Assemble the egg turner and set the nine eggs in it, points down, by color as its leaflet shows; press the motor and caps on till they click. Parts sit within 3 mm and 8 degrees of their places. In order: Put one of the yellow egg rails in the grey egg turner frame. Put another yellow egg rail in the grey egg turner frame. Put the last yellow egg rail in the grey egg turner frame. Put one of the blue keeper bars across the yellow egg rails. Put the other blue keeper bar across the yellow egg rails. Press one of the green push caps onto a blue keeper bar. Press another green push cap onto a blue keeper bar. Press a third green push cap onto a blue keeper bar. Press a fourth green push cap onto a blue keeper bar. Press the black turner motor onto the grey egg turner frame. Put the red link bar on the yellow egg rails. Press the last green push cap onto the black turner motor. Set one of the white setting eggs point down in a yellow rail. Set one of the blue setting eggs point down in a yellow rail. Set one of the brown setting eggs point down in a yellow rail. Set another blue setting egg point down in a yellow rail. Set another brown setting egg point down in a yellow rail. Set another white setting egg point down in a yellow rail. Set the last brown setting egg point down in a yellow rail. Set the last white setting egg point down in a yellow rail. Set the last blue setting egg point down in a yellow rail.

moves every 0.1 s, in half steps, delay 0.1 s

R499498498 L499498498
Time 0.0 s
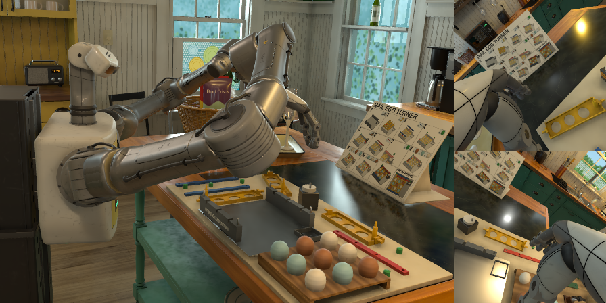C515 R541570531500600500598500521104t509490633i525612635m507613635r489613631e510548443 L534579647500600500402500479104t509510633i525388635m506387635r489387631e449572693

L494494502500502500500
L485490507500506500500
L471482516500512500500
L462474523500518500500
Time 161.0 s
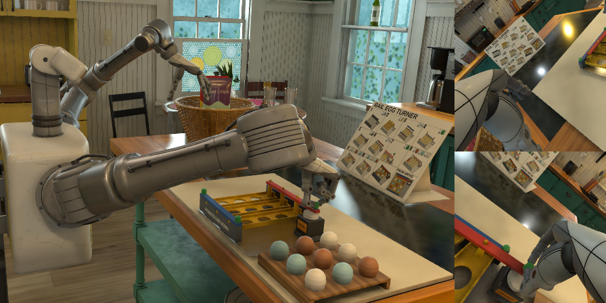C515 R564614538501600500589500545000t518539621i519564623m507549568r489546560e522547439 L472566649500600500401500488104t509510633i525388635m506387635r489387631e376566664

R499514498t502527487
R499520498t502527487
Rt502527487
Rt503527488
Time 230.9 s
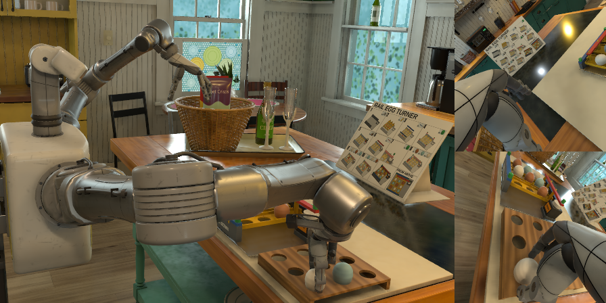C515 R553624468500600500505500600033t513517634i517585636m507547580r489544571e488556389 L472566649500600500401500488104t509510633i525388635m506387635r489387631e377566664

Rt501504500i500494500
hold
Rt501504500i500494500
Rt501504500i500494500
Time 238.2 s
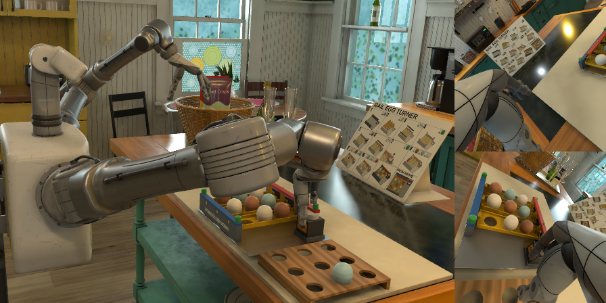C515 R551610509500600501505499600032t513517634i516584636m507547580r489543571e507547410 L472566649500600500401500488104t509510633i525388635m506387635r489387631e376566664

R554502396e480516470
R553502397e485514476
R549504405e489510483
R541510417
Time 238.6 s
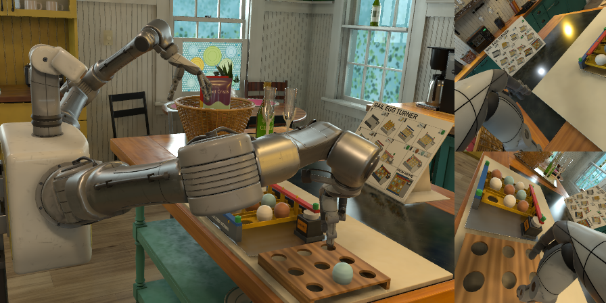C515 R563610487500600501505499600032t513517634i516584636m507547580r489543571e501551402 L472566649500600500401500488104t509510633i525388635m506387635r489387631e376566664

R526522447
R512528477
R502518493
R497506500
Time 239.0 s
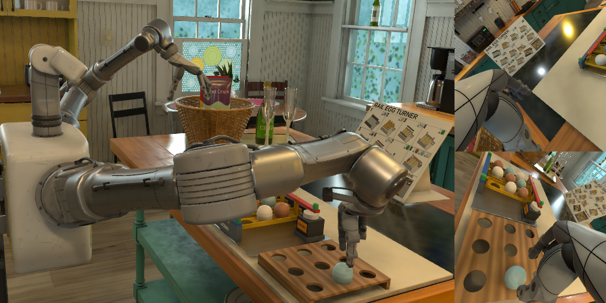C515 R569615475500600501505499600032t513517634i516584636m507547580r489543571e500553400 L472566649500600500401500488104t509510633i525388635m506387635r489387631e376566664

hold
hold
R499498498
hold
R497508500
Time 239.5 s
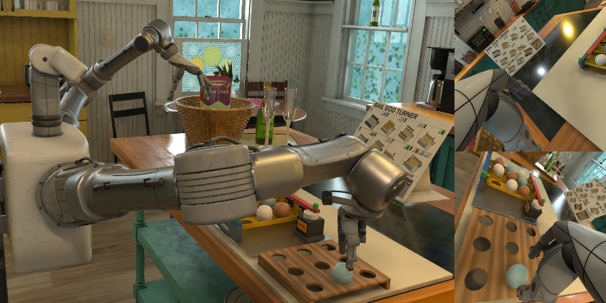C515 R569616475500600500505500600032t513517634i516584636m507547580r489543571e500553400 L472566649500600500401500488104t509510633i525388635m506387635r489387631e376566664

R496524501
R496536501
R497538500
R497526500
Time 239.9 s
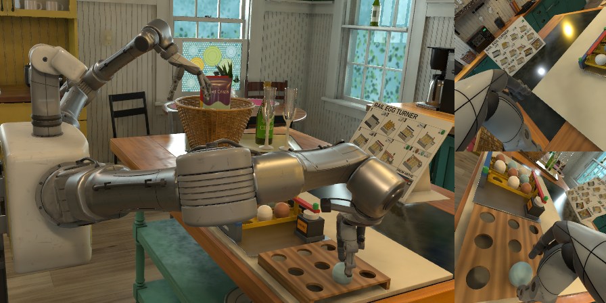C515 R569620475500600500505500600032t513517634i516584636m507547580r489543571e501554400 L472566649500600500401500488104t509510633i525388635m506387635r489387631e376566664

R497512500
hold
hold
Rt500503500i500495500
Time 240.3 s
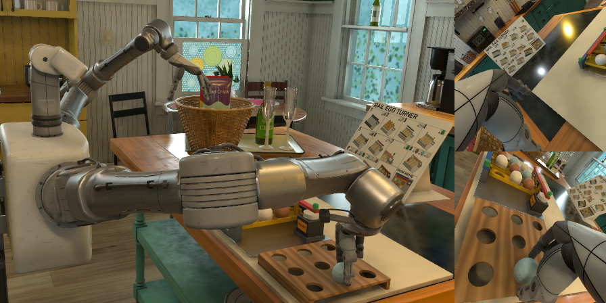C515 R569624475500600500505500600032t513517634i516584636m507547580r489543571e501555400 L472566649500600500401500488104t509510633i525388635m506387635r489387631e376566664

Rt501505500i500494500
Ri500493500
Rt501504500i500493500
Rt501504500i500493500
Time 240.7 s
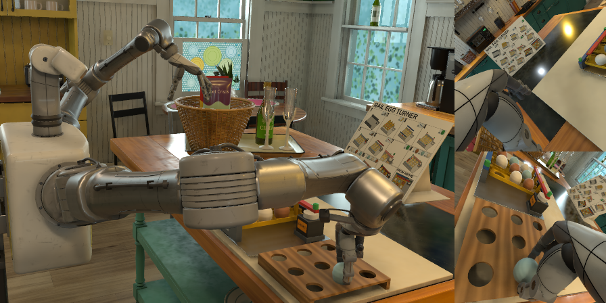C515 R569624475500600500505500600025t514521634i516578636m507547580r489543571e501555400 L472566649500600500401500488104t509510633i525388635m506387635r489387631e376566664

Rt500502500i500495499
Rt500507499i501491498m500500498r500500498
Rt501513497i502486496m500500496r500500497
R497490500t501515497i502485496r500500497
R497474500t501516496i502484496m500500497r500500497
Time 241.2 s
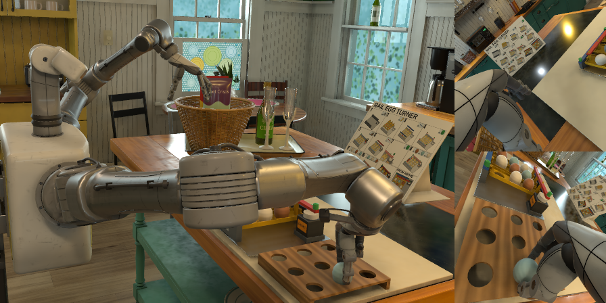C515 R569624475500600500505500600023t514522634i516576636m507547578r489543569e501555400 L472566649500600500401500488104t509510633i525388635m506387635r489387631e376566664

R491460508t501516497m500500497r500500497
R479452525t501516497m500500497r500500497
R463458546t501515497m500500497r500501497
R447472567t501516497m500500497r500501497e505484512
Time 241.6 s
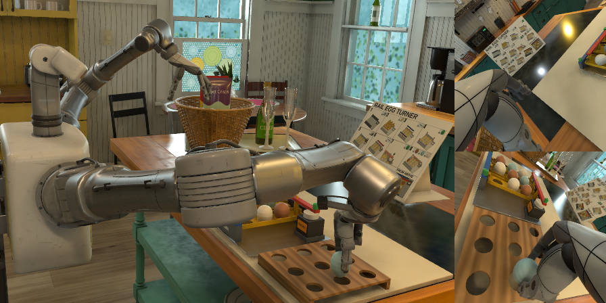C515 R567617478500600500505500600022t514522634i516575635m507547574r489543566e500554400 L472566649500600500401500488104t509510633i525388635m506387635r489387631e376566664

R437484581t501516497m500500497r500501497e507482515
R434488583t501516497m500500497e511484520
R435488582t501516497m500501497r500501498
R435488582t501516497
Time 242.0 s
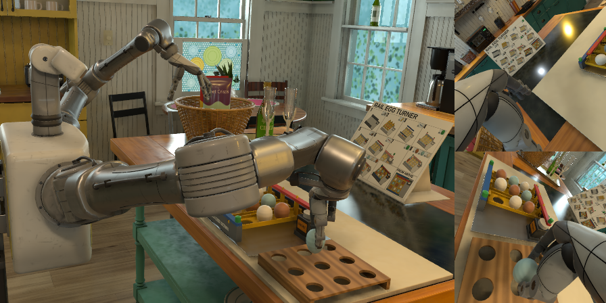C515 R555613494500600499505501600022t514522634i516575635m507547570r489545562e501550402 L472566649500600500401500488104t509510633i525388635m506387635r489387631e376566664

R435486582t501516497m500501499r500502499
R435488582t501516497
R434488583t501516497e525474547
R434488583t501516497e526470554
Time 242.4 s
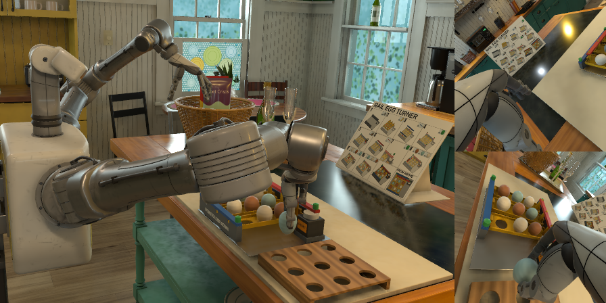C515 R541610512500600499506501600023t514522634i516575635m507548568r489546560e506547409 L472566649500600500401500488104t509510633i525388635m506387635r489387631e377566664

R435486582t501516497e527474558
R437488581t501516497e526476564
R443500573t501516497
R452520558t501516497
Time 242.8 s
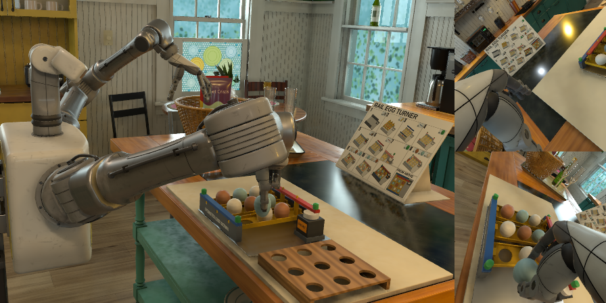C515 R527608531500600499505501600023t514522634i516575635m507548568r489547560e511541421 L472566649500600500401500488104t509510633i525388635m506387635r489387631e376566664

R468532537t501516497
R486534514t501516497
R497526500t501516497
R500512497t501516497
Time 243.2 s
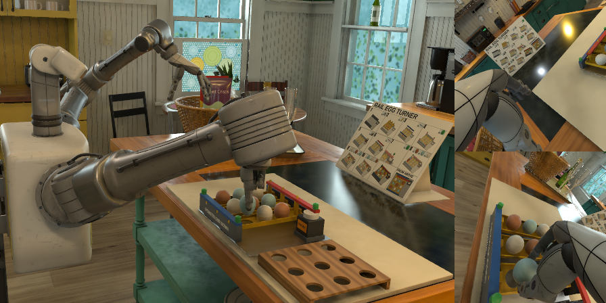C515 R520614540500600499505501600023t514522634i516575635m507548568r489547560e516541429 L472566649500600500401500488104t509510633i525388635m506387635r489387631e377566664

Rt501516497
Rt501516497
Rt501516497
R499506498t501516497
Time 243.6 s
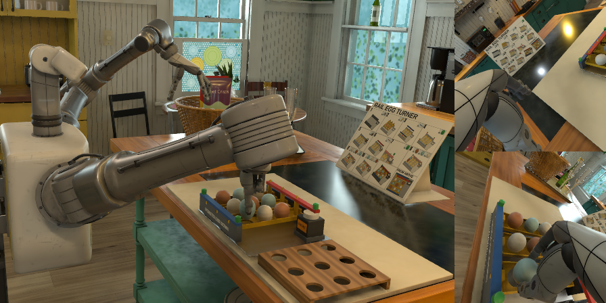C515 R521616540500600500505500600023t514522634i516575635m507548568r489547560e516542429 L472566649500600500401500488104t509510633i525388635m506387635r489387631e376566664

R499518498t501516497
R497526500t501516497
R497526500t501516497
R497520497t501508499i501492499e506506508
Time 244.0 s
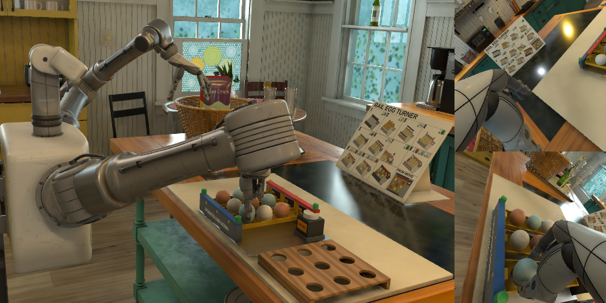C515 R520620540500600500505500600023t514522634i516575635m507548568r489547560e517544430 L472566649500600500401500488104t509510633i525388635m506387635r489387631e376566664

Rt500501500i500499500
Rt500499500i500501500
hold
Rt500499500i500501500
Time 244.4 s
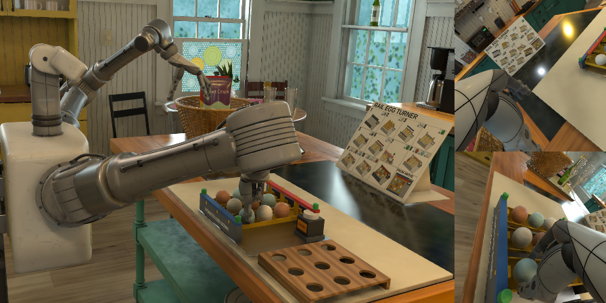C515 R520622540500600500505500600026t514521634i516577636m507548568r489547560e518544431 L472566649500600500401500488104t509510633i525388635m506387635r489387631e376566664

Rt500499500
Rt499495500i500505500m500500501
Ri500506500m500499506r500498505
Rt500497500r500497507
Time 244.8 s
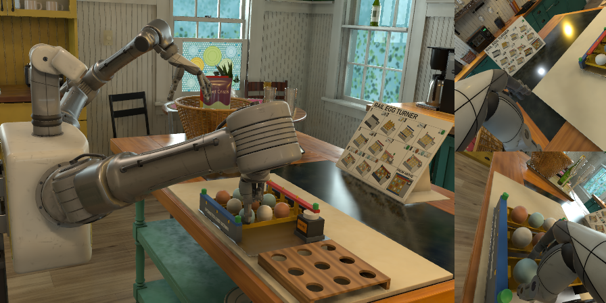C515 R520622540500600500505500600030t513518634i516580636m507548569r489547561e518544431 L472566649500600500401500488104t509510633i525388635m506387635r489387631e376566664

Rt500501500m500500507r500497507
Rm500500506r500499506
Rm500500505
Rm500500503
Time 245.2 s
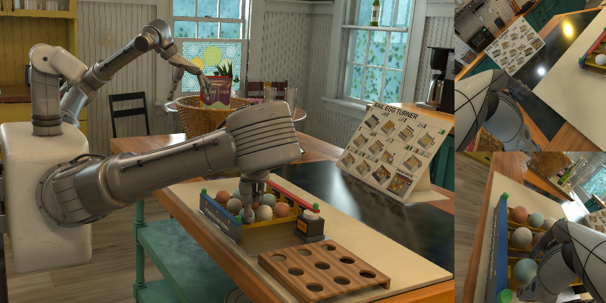C515 R520622540500600500505500600032t513517634i516583636m507547578r489543570e518544431 L472566649500600500401500488104t509510633i525388635m506387635r489387631e376566664

Rm500500502r500500501
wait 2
R499484498
R500464497t500499500i500502500
R500440490500504500500t499495500i500505500
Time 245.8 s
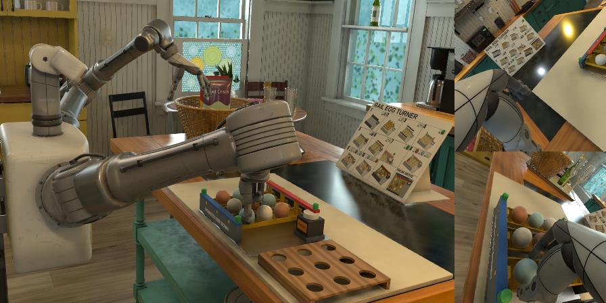C515 R520621540500600500505500600031t513518634i516584636m507547580r489543571e518544430 L472566649500600500401500488104t509510633i525388635m506387635r489387631e376566664

R498424478500506500500t499492500i500508500
R497418461500512500500t498490500i500510500
R498420444500516500500t498489500i500511500e454478444
R499422436500518500500t498489500i500511500e450484440
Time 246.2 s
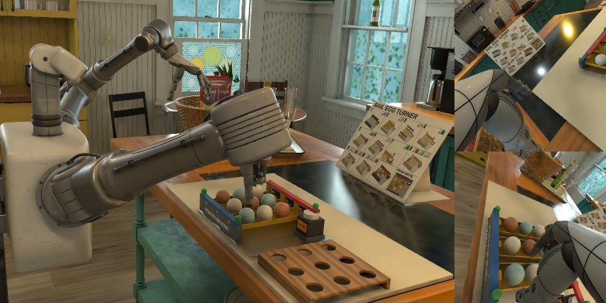C515 R520606536500600500511500599043t512510634i516592636m507547580r489543571e511539424 L472566649500600500401500488104t509510633i525388635m506387635r489387631e376566664

R499426433498520501500t498489499i500511499e450492440
R499434436498520501500t498490499i500510499
R498442444497518500500t498490499i500509499
R500456459497512500500
